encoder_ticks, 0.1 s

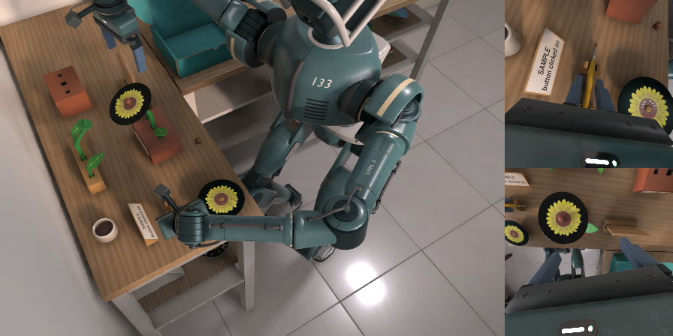R joints 146 59 -113 97 -59 113 -142, 380 -331 1078, 0 -1 -100, 0 -100 1, 110. L joints 91 18 -98 70 131 -62 114, 514 -45 831, -18 -63 -76, -96 27 0, 24. Torso joints 246. Base. Camera 747 438 1755, -41 -39 -82, -69 72 0
3710,2719,760,3149,1373,3330,435,110,3084,2254,931,2846,3533,1345,3348,24,246,0,0,2048

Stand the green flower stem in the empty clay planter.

3710,2719,760,3149,1373,3330,435,110,3084,2254,931,2845,3533,1345,3348,30,246,0,0,2048
